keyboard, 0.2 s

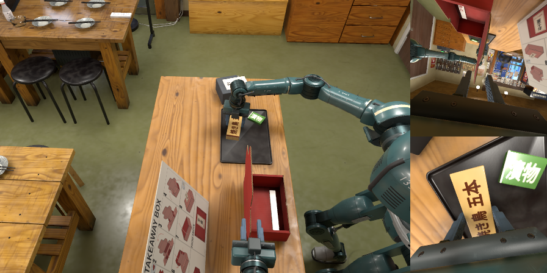R 133 1064 968, 0 100 1, 98 0 -20, 58. L 130 855 386, 7 24 97, -100 0 7, 32. Base. Camera 1940, 0 77 64, 100 0 0

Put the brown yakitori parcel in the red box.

R> d1 r37 s2 x2
